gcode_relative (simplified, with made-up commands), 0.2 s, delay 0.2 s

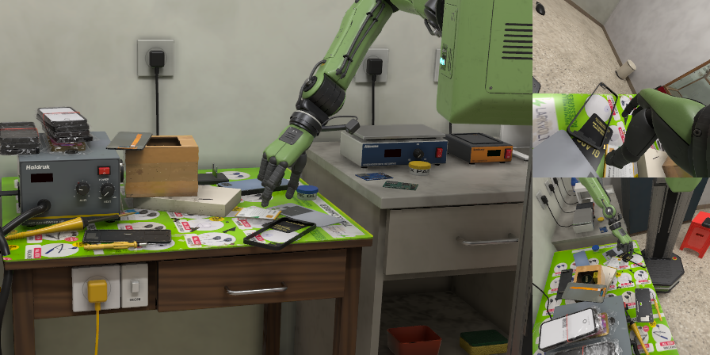R 366 -298 57, 19 -9 -98, 58 81 4, 48, tips 15 3 124, 15 90 125, 6 44 75, -10 40 66. Camera 461 1363 527, -4 -97 -25, -100 3 3

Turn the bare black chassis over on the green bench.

G91 G1 X1.4 Y-7.1 Z1.3 A-0.7 B-2.9 C-7.0 S48.7
